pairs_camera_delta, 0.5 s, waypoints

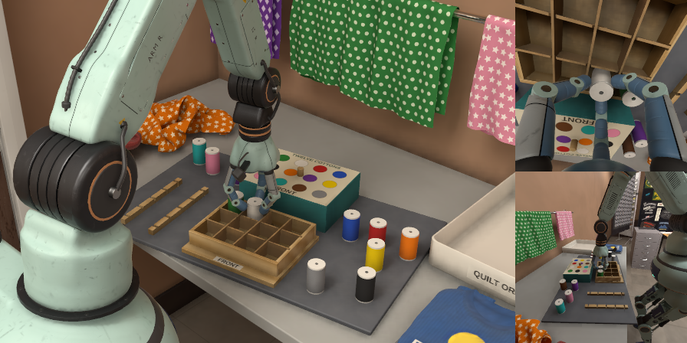R -4 61 1387, 0 86 51, -66 -38 64, 31, tips 0 -23 146, 20 12 146, -20 12 146. Base. Camera 1603, 0 -86 -50

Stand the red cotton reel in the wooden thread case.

position x=+0 y=+0 z=+0 rotation rx=-0.4 ry=-0.4 rz=-0.3 grip=+10 thumb thumb_x=+0 thumb_y=-4 thumb_z=+0 index index_x=+4 index_y=+2 index_z=+0 middle middle_x=-4 middle_y=+2 middle_z=+0 | base forward=+0 left=+0 turn_left=+0.0
